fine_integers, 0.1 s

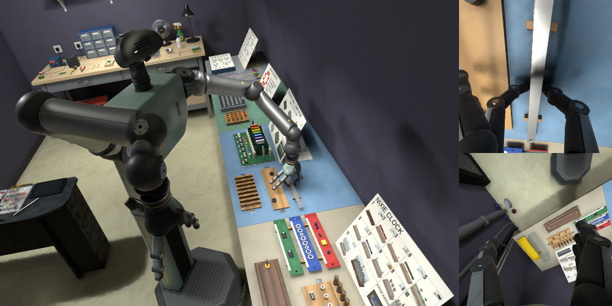R 429 -524 585, 0 0 -100, 0 100 0, 126, tips 0 -75 145, 23 74 147, 0 74 147, -23 74 147. L 527 335 23, -3 -2 -100, 88 46 -4, 19, tips 0 20 145, 23 -103 129, 0 -17 147, -23 -101 131. Base. Camera 789 -895 1188, -35 73 -59, 93 34 -13
42881,-52402,58486,-7,-31397,-24,12610,0,-7531,14509,2303,7364,14673,0,7364,14673,-2303,7364,14673,52691,33545,2307,-16178,-26761,526,1859,0,1950,14462,2303,-10256,12891,0,-1679,14653,-2303,-10093,13075,0,0,0

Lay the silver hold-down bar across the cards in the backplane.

42918,-52406,58468,-7,-31390,-3,12610,0,-7528,14510,2303,7360,14675,0,7360,14675,-2303,7360,14675,52648,33524,2284,-16175,-26761,531,224,0,1516,14320,2303,-10112,13035,0,-903,14371,-2303,-10136,13014,-8,3,4
